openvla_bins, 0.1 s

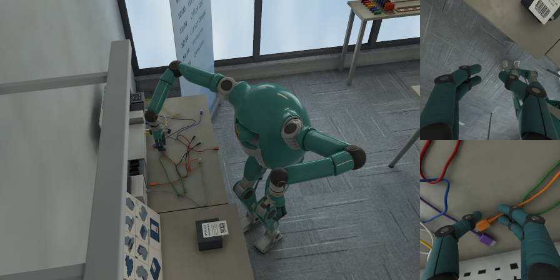R -275 34 2225, 20 71 68, -11 71 -70, 29, tips 0 -23 146, 12 22 147, -12 23 147. L 264 305 1590, 1 70 71, -62 -55 56, 30, tips 0 24 145, 12 -23 146, -12 -23 146. Base. Camera 2312, -5 -73 -69

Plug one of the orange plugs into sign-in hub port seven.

128 128 128 128 128 128 58 128 128 128 128 128 128 128 128 128 128 128 128 128 128 128 61 128 128 128 128 128 128 128 128 128 128 128 128
